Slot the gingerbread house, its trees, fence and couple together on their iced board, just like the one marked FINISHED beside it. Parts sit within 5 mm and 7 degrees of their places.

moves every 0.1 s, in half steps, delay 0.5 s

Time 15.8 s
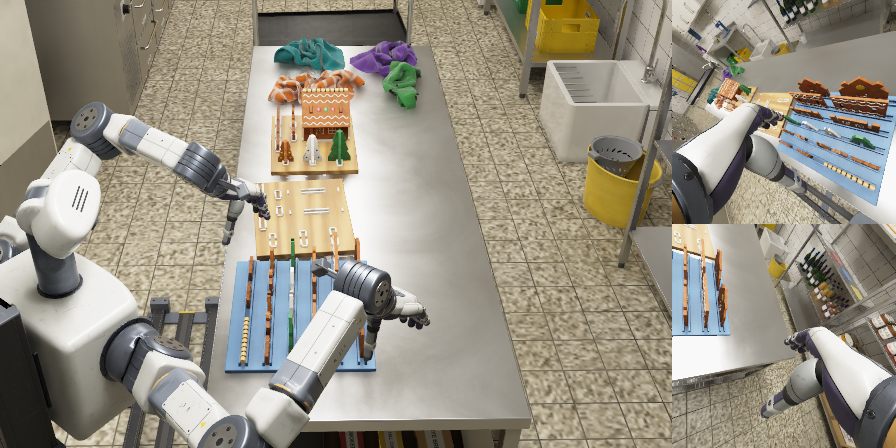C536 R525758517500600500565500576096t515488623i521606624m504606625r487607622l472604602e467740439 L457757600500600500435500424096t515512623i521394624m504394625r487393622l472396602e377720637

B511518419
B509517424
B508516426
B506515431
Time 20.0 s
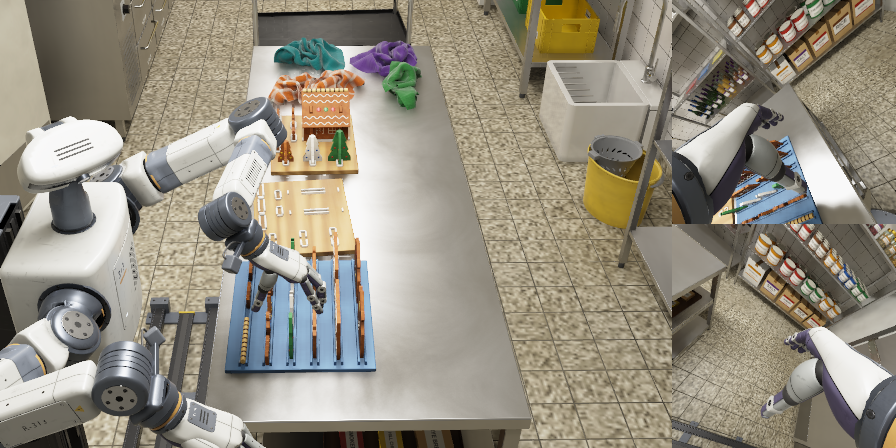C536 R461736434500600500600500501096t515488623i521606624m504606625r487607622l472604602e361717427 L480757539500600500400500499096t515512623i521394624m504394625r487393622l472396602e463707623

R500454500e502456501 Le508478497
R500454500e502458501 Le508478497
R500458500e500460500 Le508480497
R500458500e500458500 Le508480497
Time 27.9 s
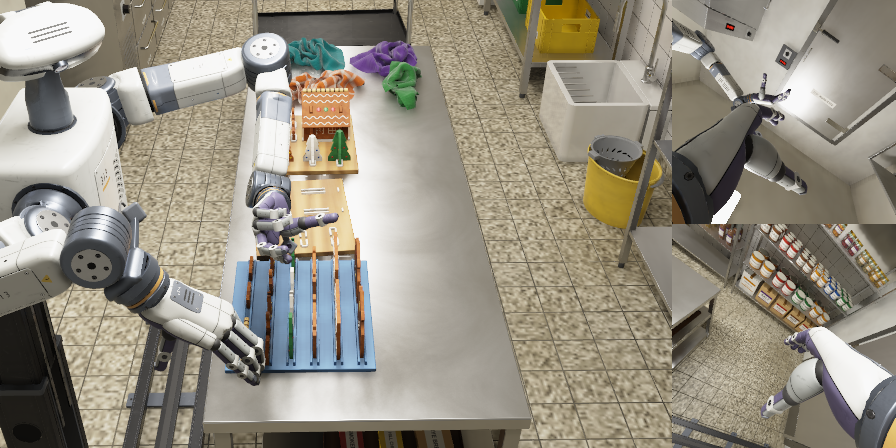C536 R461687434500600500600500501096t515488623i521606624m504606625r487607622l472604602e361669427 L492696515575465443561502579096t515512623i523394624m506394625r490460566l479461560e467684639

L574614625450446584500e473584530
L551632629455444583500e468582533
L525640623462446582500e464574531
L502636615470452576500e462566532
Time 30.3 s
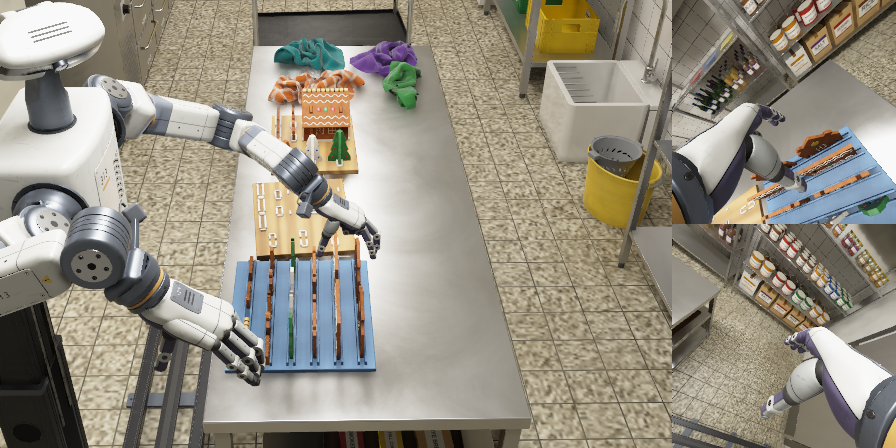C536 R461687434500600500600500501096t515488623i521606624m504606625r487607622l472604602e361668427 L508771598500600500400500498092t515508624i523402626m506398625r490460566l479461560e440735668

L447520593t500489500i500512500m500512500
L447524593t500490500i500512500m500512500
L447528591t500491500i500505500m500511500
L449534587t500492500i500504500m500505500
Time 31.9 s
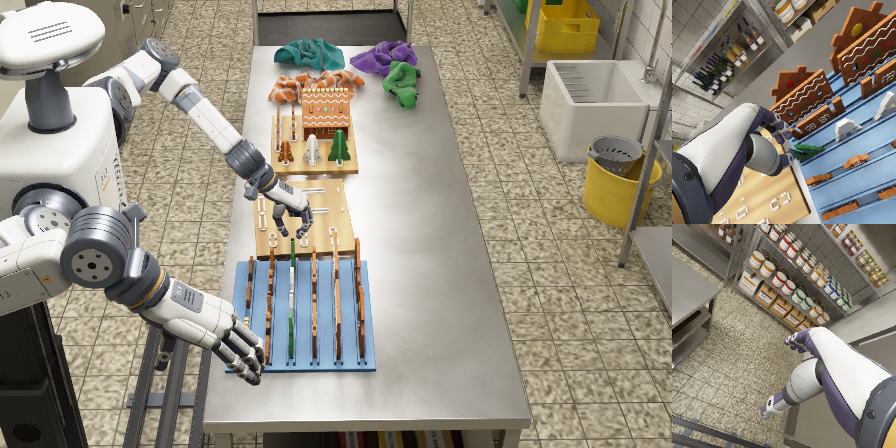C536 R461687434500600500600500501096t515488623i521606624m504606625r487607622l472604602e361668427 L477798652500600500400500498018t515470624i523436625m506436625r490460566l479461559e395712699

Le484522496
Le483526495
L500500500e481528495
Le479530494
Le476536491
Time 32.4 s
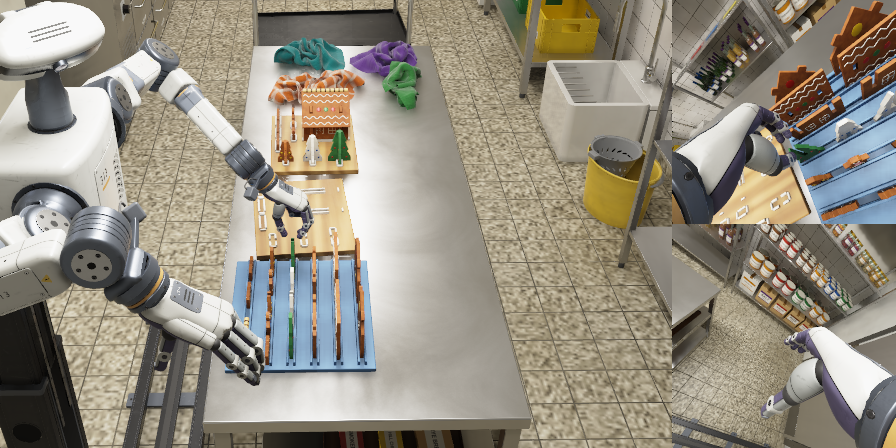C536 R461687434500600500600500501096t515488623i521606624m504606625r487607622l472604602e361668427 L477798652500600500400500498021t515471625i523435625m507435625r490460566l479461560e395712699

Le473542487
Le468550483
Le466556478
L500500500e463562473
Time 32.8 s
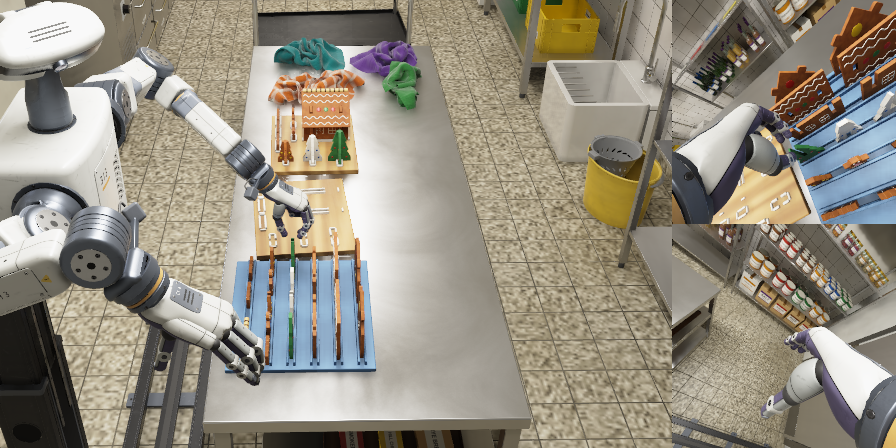C536 R461687434500600500600500501096t515488623i521606624m504606625r487607622l472604602e361668427 L477798652500600500400500498021t515471625i523435625m507435625r490460566l479461560e391717698

Le464568465
Le465574456
Le468576449
Le471578442
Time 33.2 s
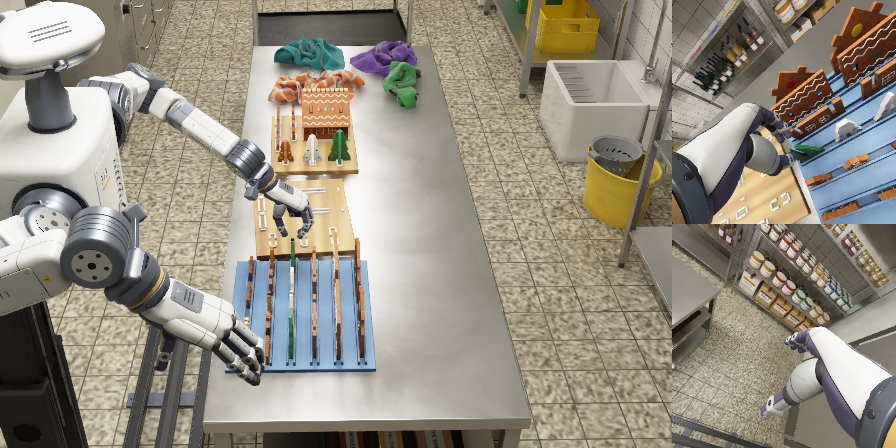C536 R461687434500600500600500501096t515488623i521606624m504606625r487607622l472604602e361668427 L477798652500600500400500498021t515471625i523435625m507435625r490460566l479461560e386725696

Le474578434
Le480576426
L502500501e486572421
Le492570415
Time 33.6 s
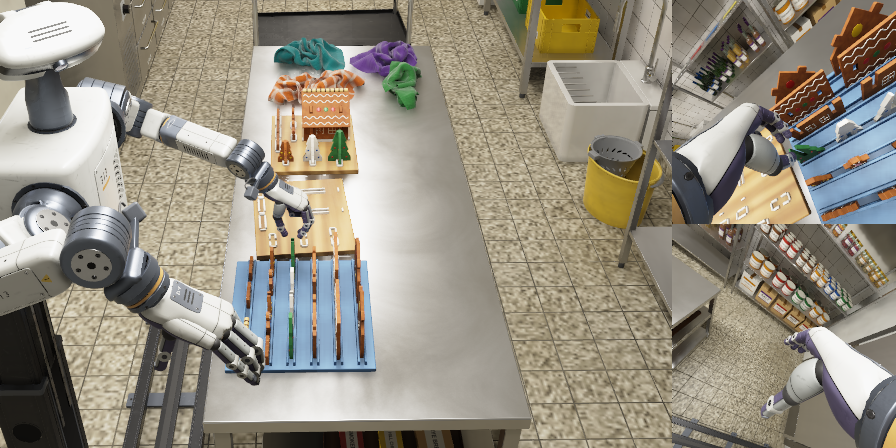C536 R461687434500600500600500501096t515488623i521606624m504606625r487607622l472604602e361668427 L477798652499600500400499498021t515471625i523435625m507435625r490460566l479461560e378739689

Le500564412
Le507560406
Le514554404
Le519548402
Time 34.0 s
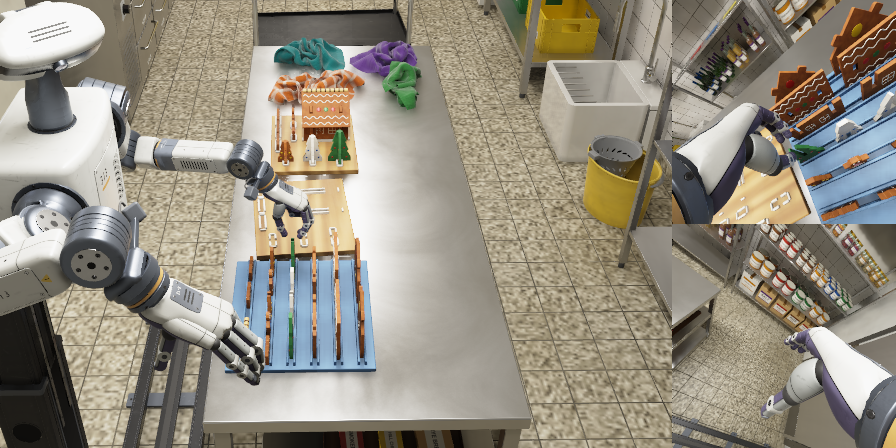C536 R461687434500600500600500501096t515488623i521606624m504606625r487607622l472604602e361668427 L476798652500600500400500498021t515471625i523435625m507435625r490460566l479461560e373755675

Le519534419
hold
hold
hold
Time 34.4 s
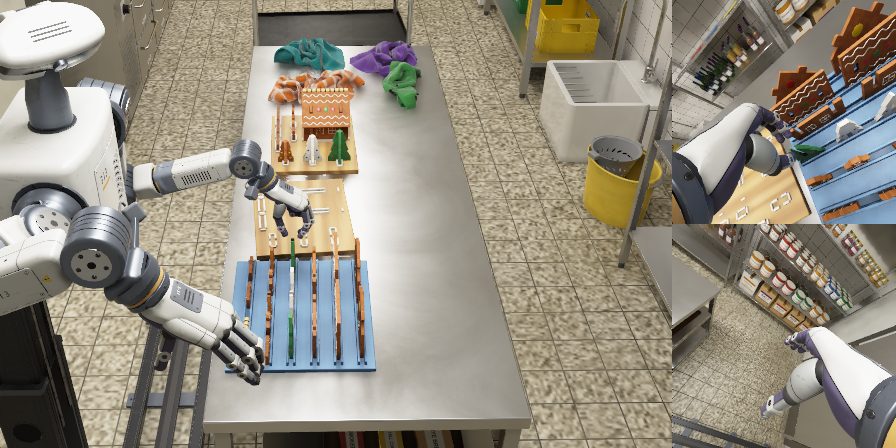C536 R461687434500600500600500501096t515488623i521606624m504606625r487607622l472604602e361668427 L477798652500600500400500498021t515471625i523435625m507435625r490460566l479461560e373768657

hold
L500510500
L500522500
L499530502501498498500
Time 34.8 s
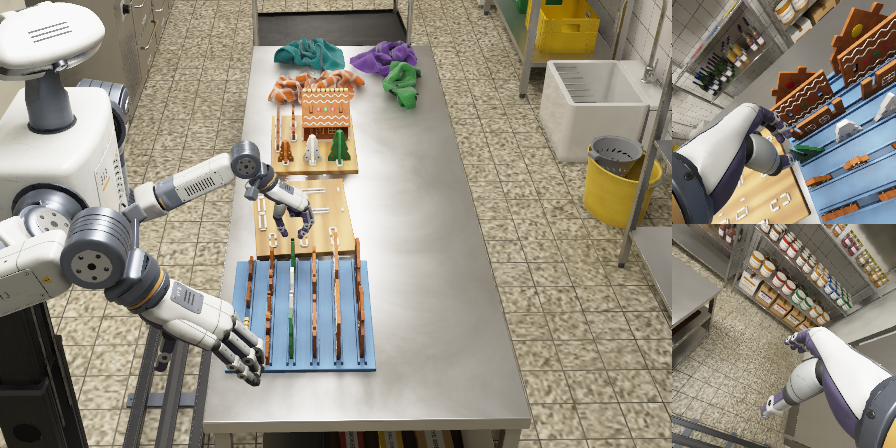C536 R461687434500600500600500501096t515488623i521606624m504606625r487607622l472604602e361668427 L477798652500600500400500498021t515471625i523435625m507435625r490460566l479461560e376776641

L499532502
L497530501
L499524502
L499520502
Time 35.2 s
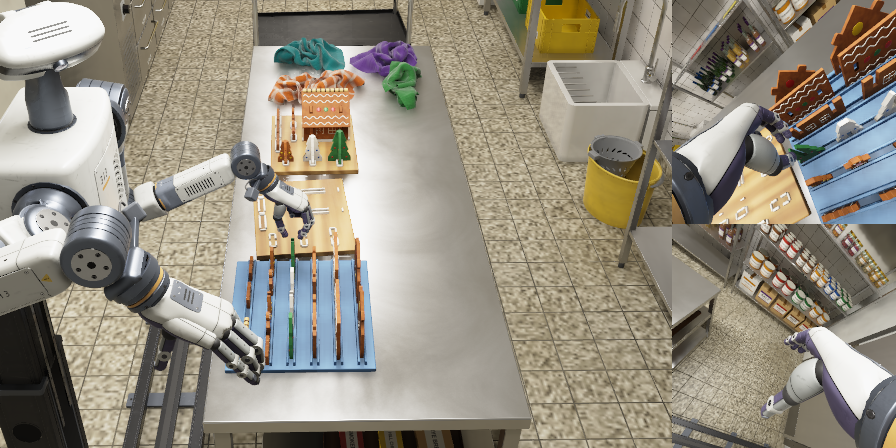C536 R461687434500600500600500501096t515488623i521606624m504606625r487607622l472604602e361668427 L477799652499600500400499498021t515471625i523435625m507435625r490460566l479461560e376776641

L500516500
hold
L500504500
hold
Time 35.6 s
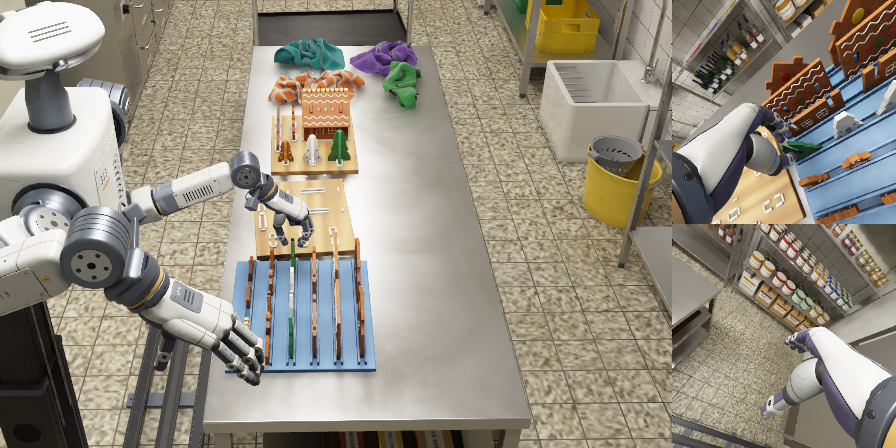C536 R461687434500600500600500501096t515488623i521606624m504606625r487607622l472604602e361668427 L476806652500600500400500497021t515471625i523435625m507435625r490460566l479461560e374776639

L500500500
Lt500494499i500504500m500505500
Lt500494499
Lt500495500i500504500m500505500
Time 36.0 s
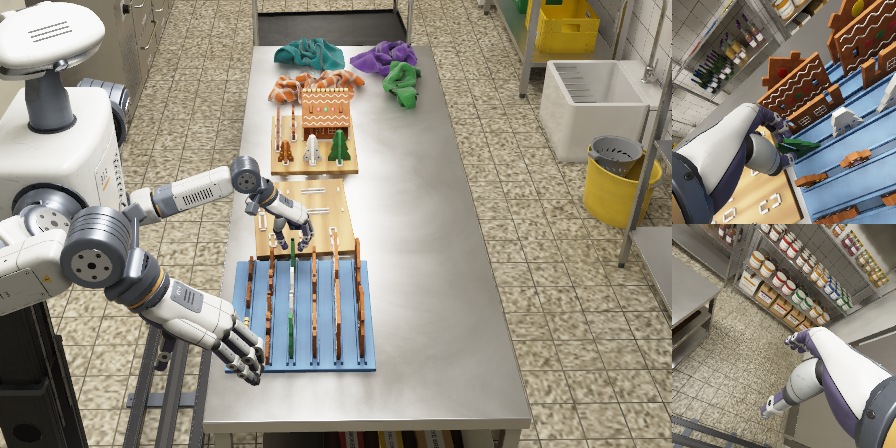C536 R461687434500600500600500501096t515488623i521606624m504606625r487607622l472604602e361668427 L476808652500600500400500497021t515471625i523435625m507435625r490460566l479461560e373776639

Lt500497500i500504500m500505500
Lt500497500i500504500m500505500
Lt500496500i500504500m500505500
Li500504500m500505500
Lt500501500i500504500m499500500
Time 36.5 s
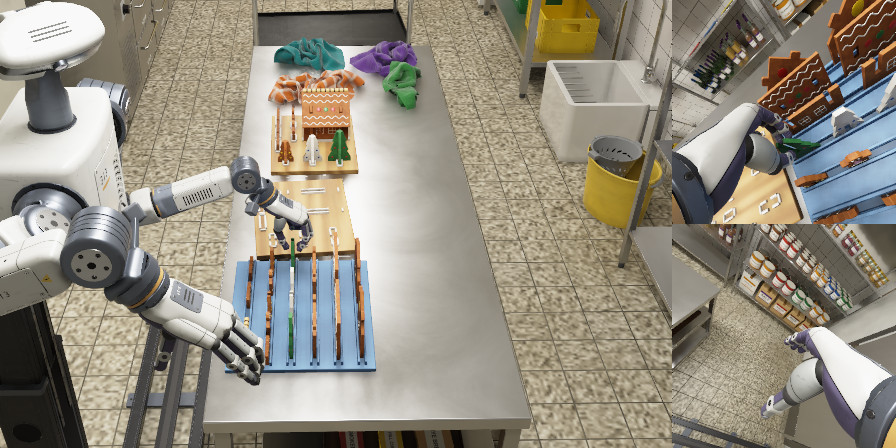C536 R461687434500600500600500501096t515488623i521606624m504606625r487607622l472604602e361668427 L476808653500600500400500497014t515467624i523438625m507438625r490460566l479461560e373776639

Li500505500
Lt500499499i500502500m500502499
Lt500493498m500504499r500500499l500500499
Lt501488497i499502499m500506498r500500497l501500497
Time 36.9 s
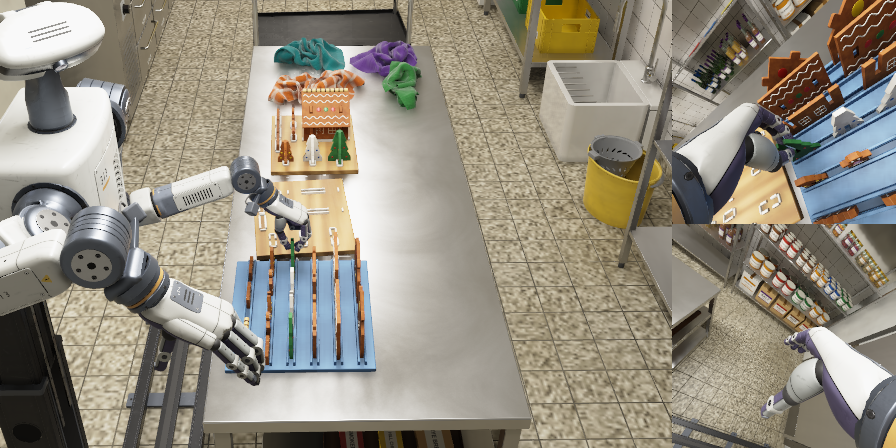C536 R461687434500600500600500501096t515488623i521606624m504606625r487607622l472604602e361668427 L476808653500600500400500497006t515464624i523442625m507444625r490460566l479461560e373776639

L500498500t501486496i499504498m499506498
L500484500m499506497r500500497l501499497
L500468500t500491497r500500497l501500497
L501448503t500493498i499503499m500505498r500500497e514500508
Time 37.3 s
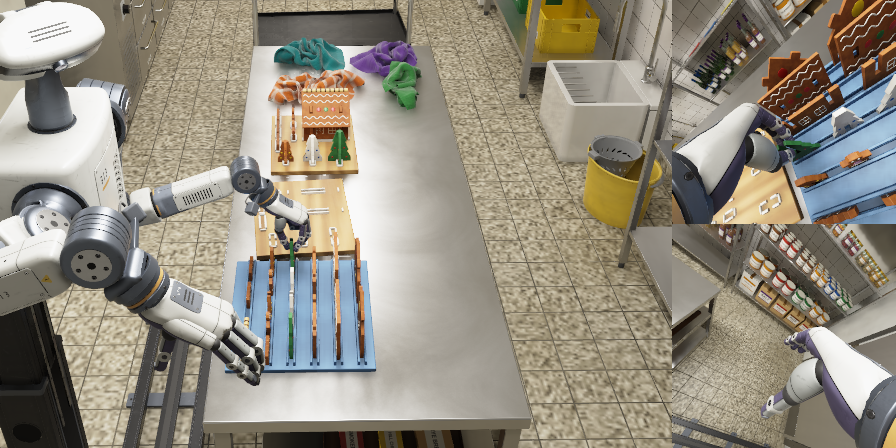C536 R461687434500600500600500501096t515488623i521606624m504606625r487607622l472604602e361668427 L476808653500600500400500497005t515466624i524446626m506444625r490460566l479461560e373776639

L505432508r500500497l500500498
L515420521498498499500r500500497l500500498
L525418535l500500498
L541432555498498499500
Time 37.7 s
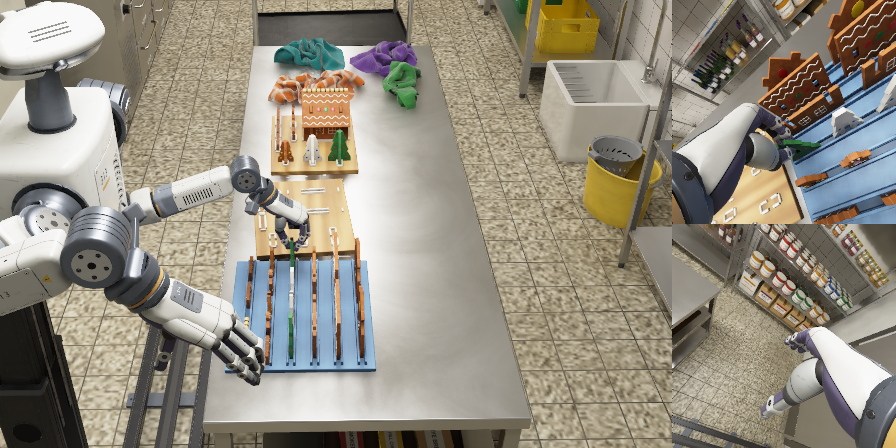C536 R461687434500600500600500501096t515488623i521606624m504606625r487607622l472604602e361668427 L476807653500600500400500497002t515463624i524445625m506446626r490460563l479461557e373776639

L552454570500498500500r500499499l500499499
L559484579500498500500
L561506582
L559528581501498498500t500491497m499506497r499499499l500499499
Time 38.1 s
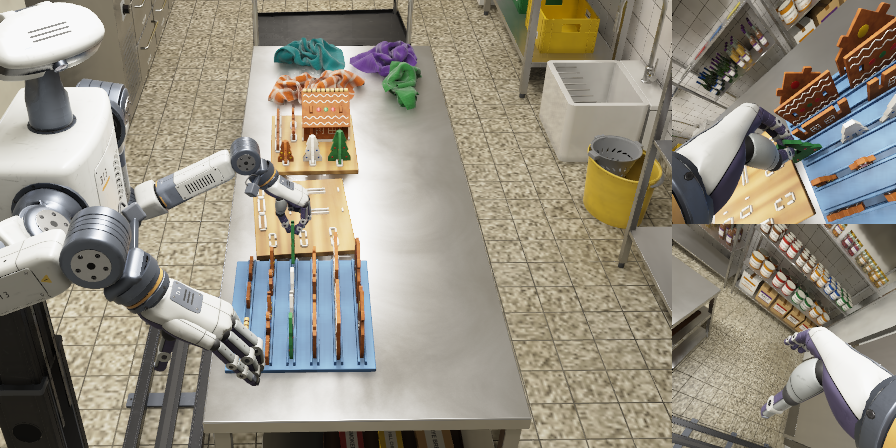C536 R461687434500600500600500501096t515488623i521606624m504606625r487607622l472604602e361668427 L478794654501600500400501497002t515463624i523445625m506446626r490460559l479460554e378775643

L553542572t500490497i499504498
L544552558501498498500t500489497i499505498m500507497l500499499
L531554542501498498500r500499499e525498497
L518550524501498498500
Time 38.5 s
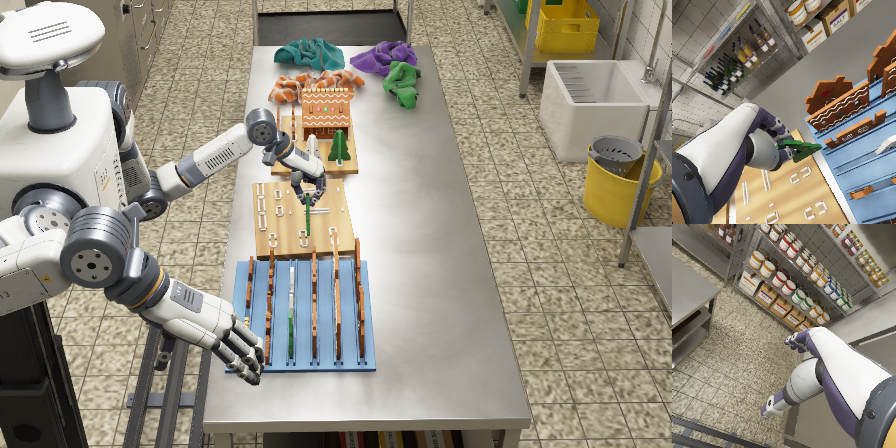C536 R461687434500600500600500501096t515488623i521606624m504606625r487607622l472604602e361668427 L489784670501600499400501495002t515463624i523445625m506446626r491459558l479460552e394770655

L509542510m499507496r500499499
L503524503
hold
hold
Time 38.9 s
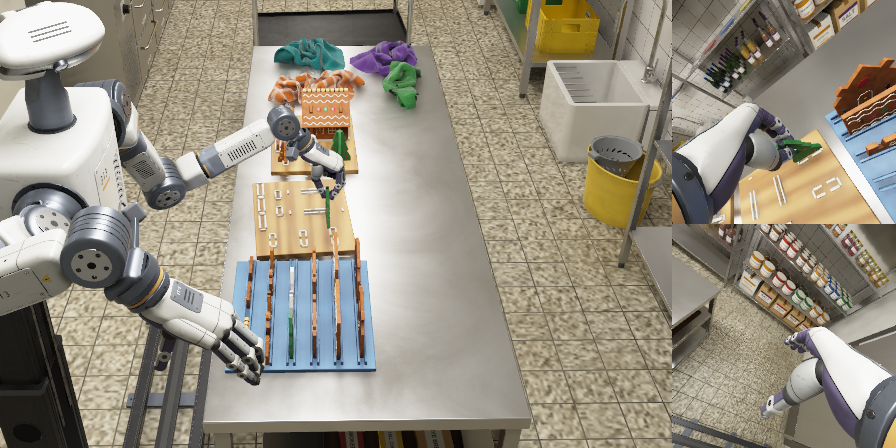C536 R461687434500600500600500501096t515488623i521606624m504606625r487607622l472604602e361668427 L499791683501600499400501494002t515463624i523446625m506446626r490459557l478459552e401767658

hold
Lr500499500l501501501
Lm499505497
hold
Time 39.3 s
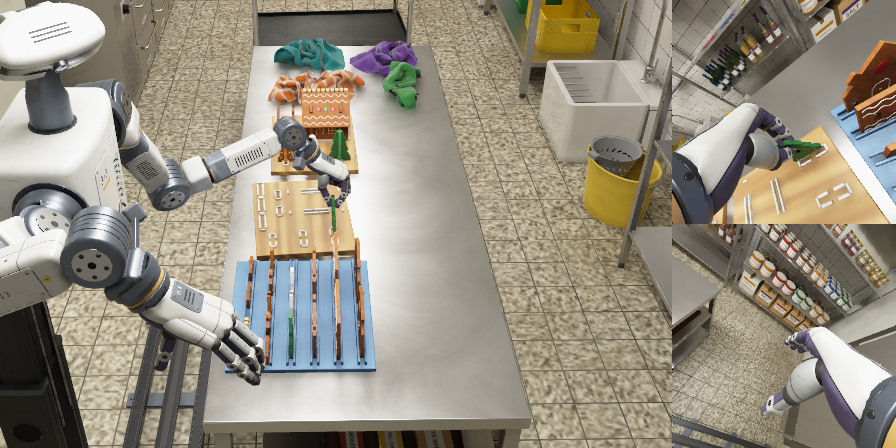C536 R461687434500600500600500501096t515488623i521606624m504606625r487607622l472604602e361669427 L502799686502600499400502494002t515463625i523446625m507446625r490458556l478458551e403768657

Ll501501501
hold
hold
hold
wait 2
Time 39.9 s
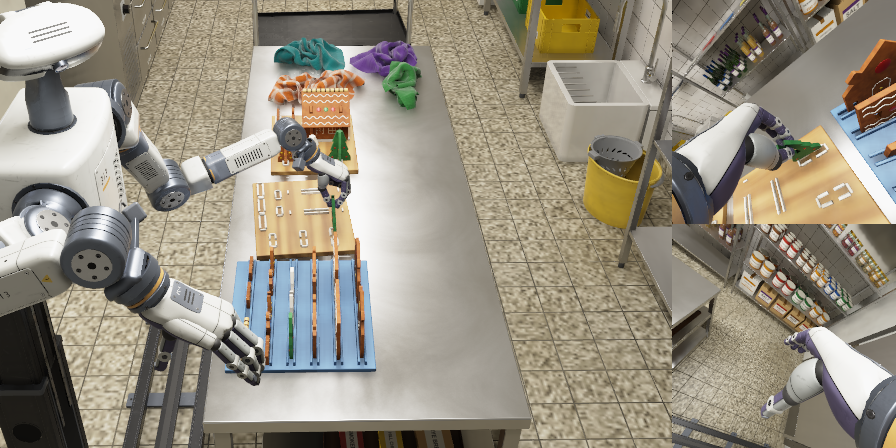C536 R461687434500600500600500501096t515488623i521606624m504606625r487607622l472604602e361669427 L501800686502600499400502494002t515463624i523446625m506446625r490457556l479459552e402768657

L504510500500494504500
L507520498501490509500
L505526498501494509500
L502524501
L500520500
L500516500
hold
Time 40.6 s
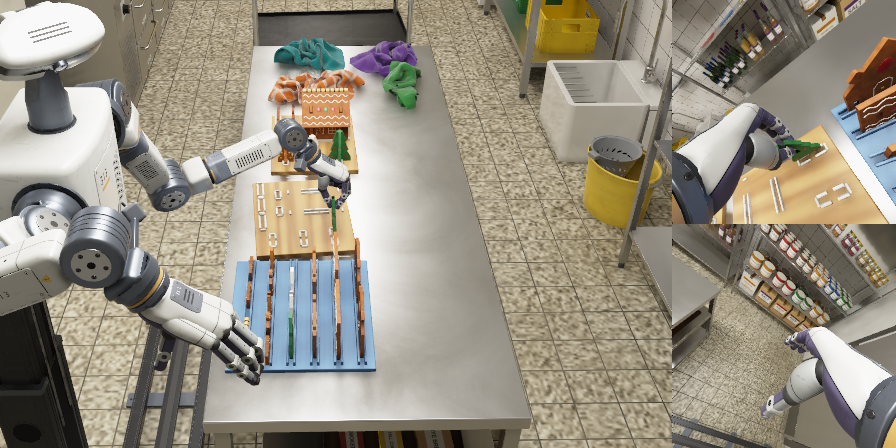C536 R461687434500600500600500501096t515488623i521606624m504606625r487607622l472604602e361669427 L502801686500600499400500491002t515463624i523446625m506446625r490457557l479460552e403768657

hold
L500500500
hold
hold
